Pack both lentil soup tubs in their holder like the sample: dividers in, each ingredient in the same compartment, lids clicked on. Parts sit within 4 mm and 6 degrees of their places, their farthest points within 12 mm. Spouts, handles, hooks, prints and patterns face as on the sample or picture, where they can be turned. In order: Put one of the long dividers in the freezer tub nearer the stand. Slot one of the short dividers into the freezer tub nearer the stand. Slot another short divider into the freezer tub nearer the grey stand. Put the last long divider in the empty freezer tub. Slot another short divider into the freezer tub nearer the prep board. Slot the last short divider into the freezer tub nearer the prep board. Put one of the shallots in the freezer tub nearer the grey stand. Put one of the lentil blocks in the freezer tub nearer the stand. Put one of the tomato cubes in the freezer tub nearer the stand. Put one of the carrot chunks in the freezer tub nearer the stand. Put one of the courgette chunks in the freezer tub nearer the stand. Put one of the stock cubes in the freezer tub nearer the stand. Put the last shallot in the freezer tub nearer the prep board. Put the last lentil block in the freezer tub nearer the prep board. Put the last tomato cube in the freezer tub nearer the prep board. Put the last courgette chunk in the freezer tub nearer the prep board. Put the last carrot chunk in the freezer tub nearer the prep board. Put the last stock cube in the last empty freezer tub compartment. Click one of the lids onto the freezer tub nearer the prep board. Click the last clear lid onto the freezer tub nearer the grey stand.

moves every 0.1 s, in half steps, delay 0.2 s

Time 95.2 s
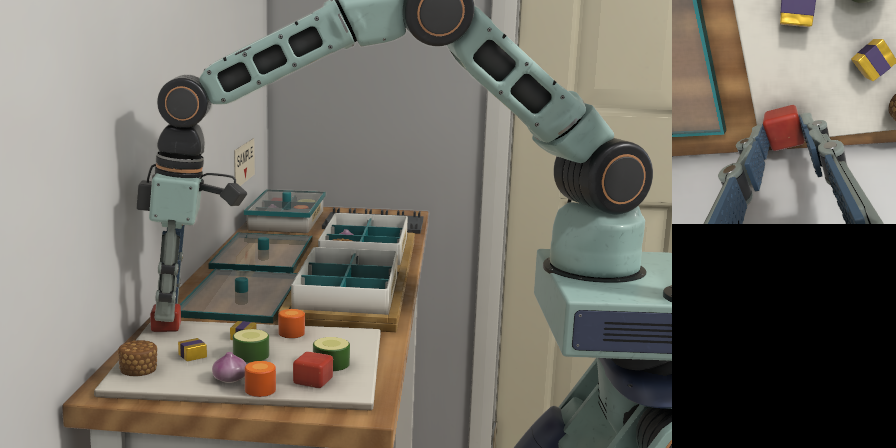C514 R441599547488599500508500400038e532498553

R508418514
R517416532500502500500
R532440558499504498500e537460522
R548472582499504498500e541460527
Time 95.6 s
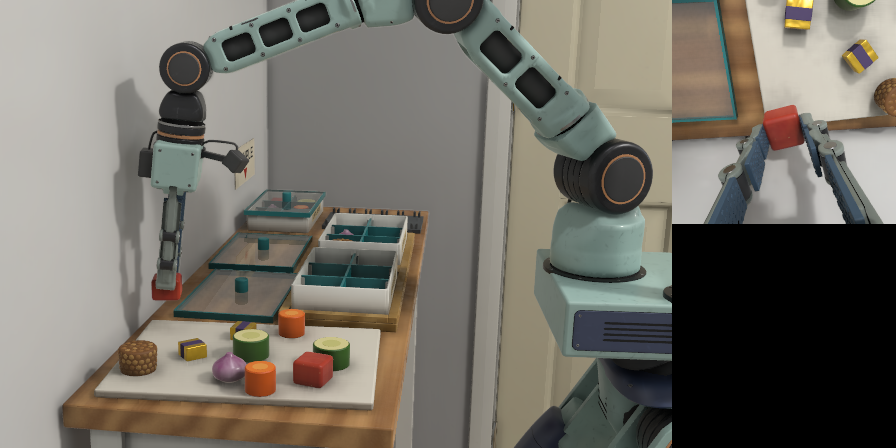C514 R442585550488599500507501400038e535494554

R552494594500504500500
R553500595500504500500
R552502594502504499500
R552502594502506499500
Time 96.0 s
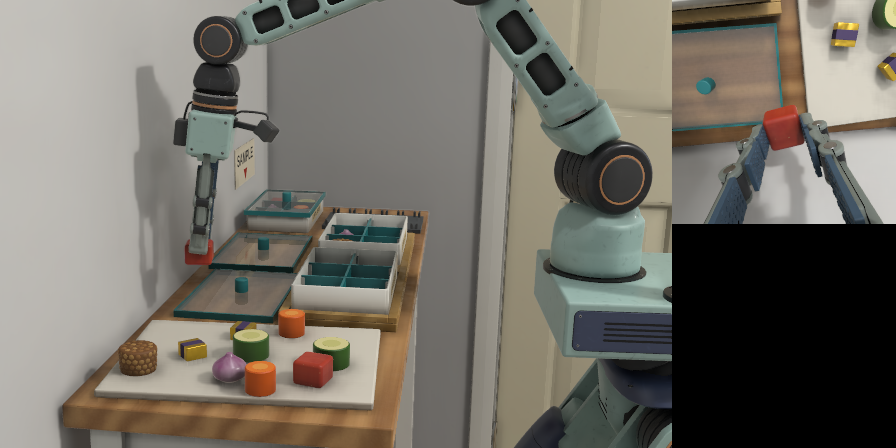C514 R452579568487599499504500400038e544485560

R553502593
R555502594499504498500
R552502594500506497500
R552502594502506499500
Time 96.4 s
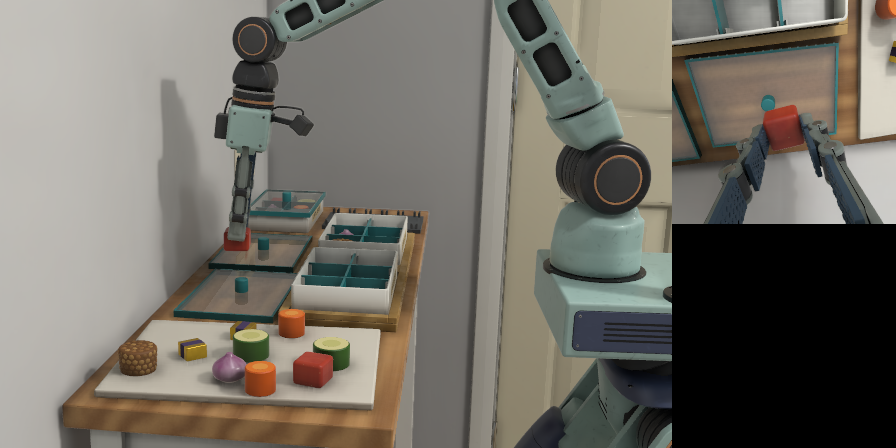C514 R464580588487599500501500400038e552479568

R552502594502504499500
R552500594500504500500
R552502594500506500500
R552502594
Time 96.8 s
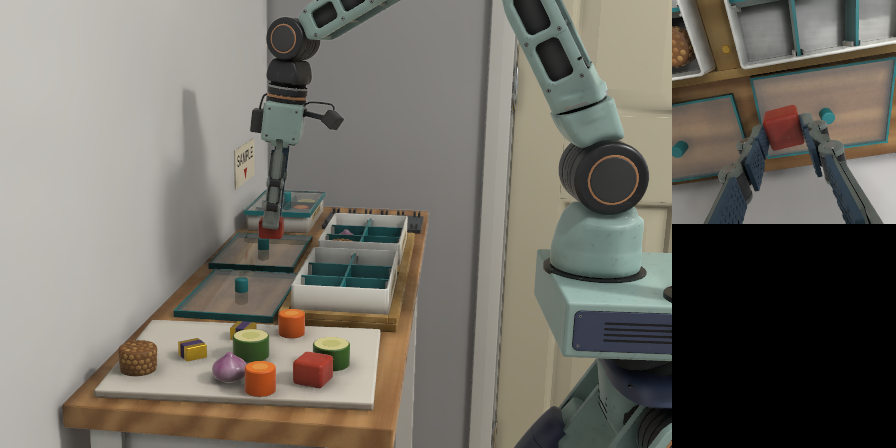C514 R476580609488599500497500400038e557476575

R552502594502504499500
R552502594502506499500
R551502592500506500500
R551502592500506500500
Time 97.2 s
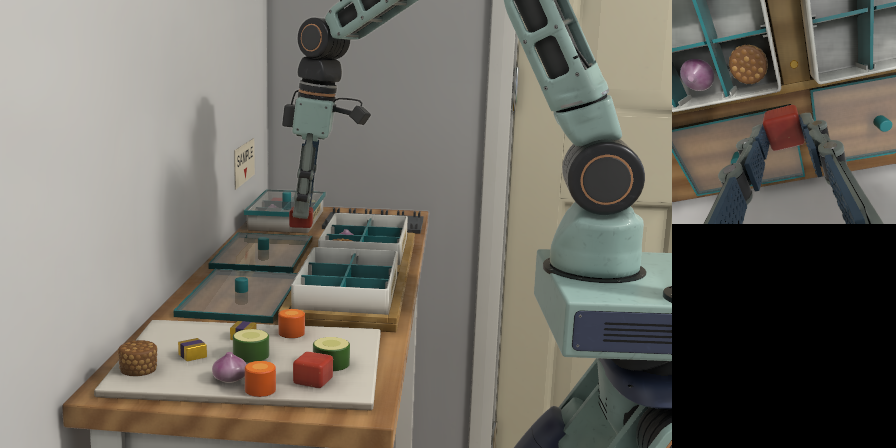C514 R487581630488599501494500400038e560475582

R552502594
R552502594502504499500
R551502592503506500500
R547506585e490514533
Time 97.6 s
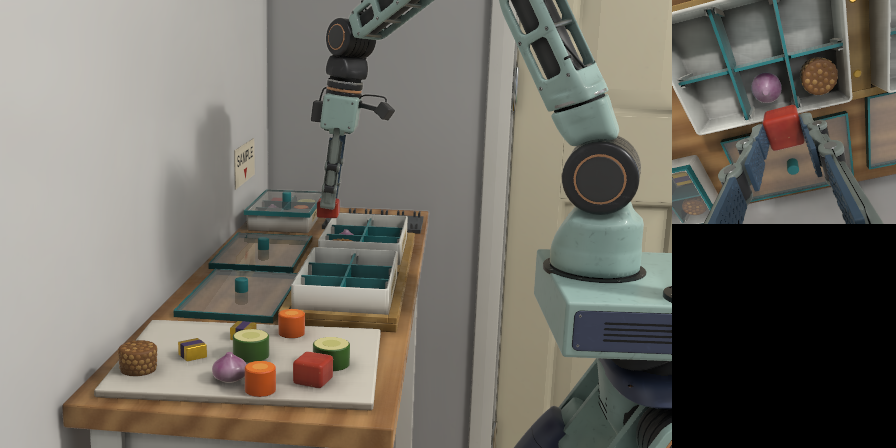C514 R499581651488599501490499401038e561476589

R535510562500504500500
R520512535
R508508517
hold
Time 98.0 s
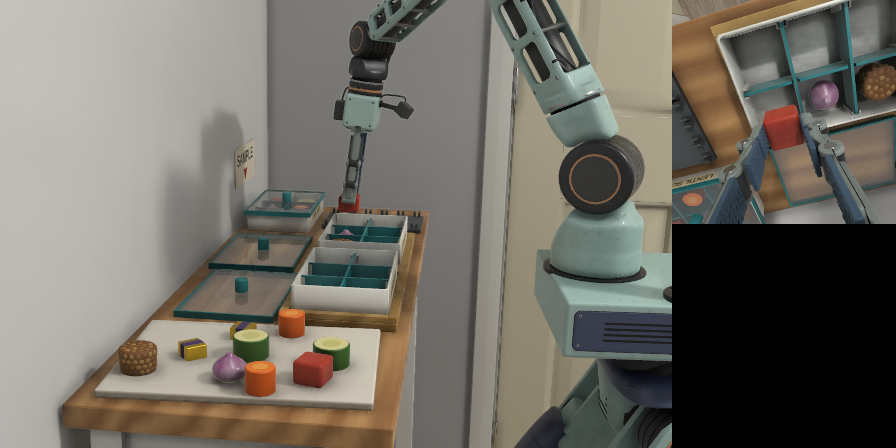C514 R508583667488599501486499401038e559479597

R500500500
hold
R502502499
R500512497
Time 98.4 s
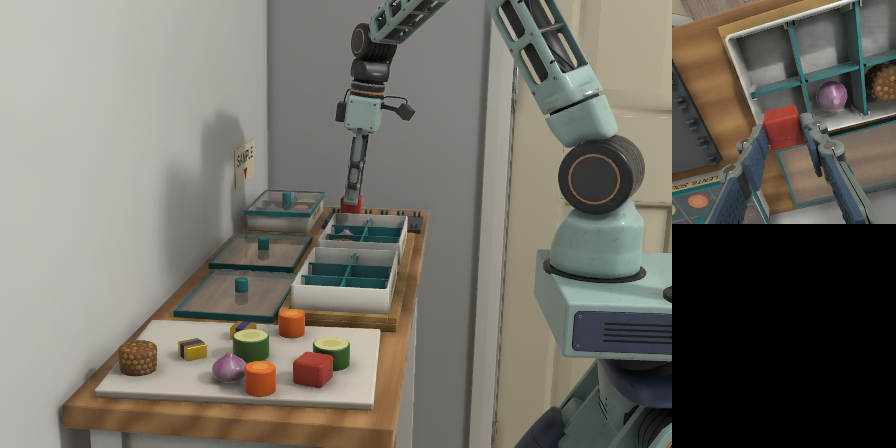C514 R509584668488599502487500401038e558479598

R499524498
R499534498
R500538500
R500536500
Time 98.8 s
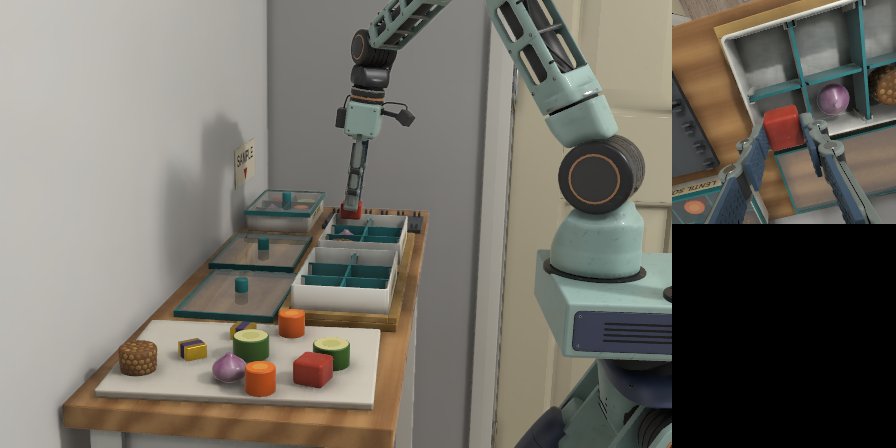C514 R509587668488599501487500401038e558480598

R500530500500500500510
R500516500501500502503
hold
hold
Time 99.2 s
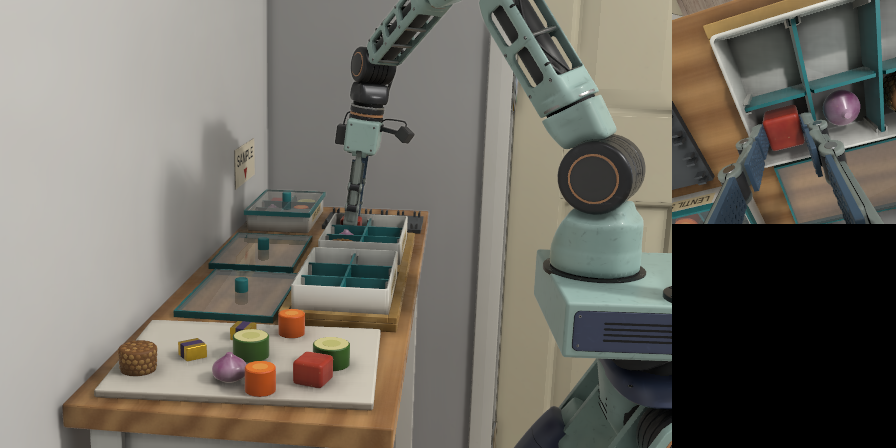C514 R509595668488599501486500401041e555482600

hold
hold
hold
R500476500
R498452494499500498508
